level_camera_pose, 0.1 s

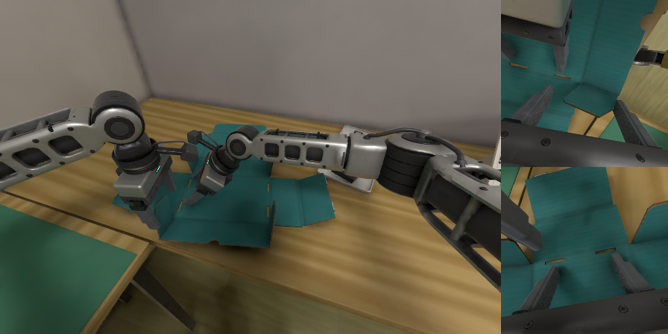R -151 404 352, -66 75 4, 6 0 100, 76. L -190 352 264, 0 100 1, -7 1 -100, 88. Base. Head -4 43. Camera 1242, 0 68 73, 100 0 0
R462601338434575504506500600076 L453588316500600501493501400088 B500500500 E500500

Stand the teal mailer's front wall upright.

R462605338436577504506500600076 L453585322500600507494507400087
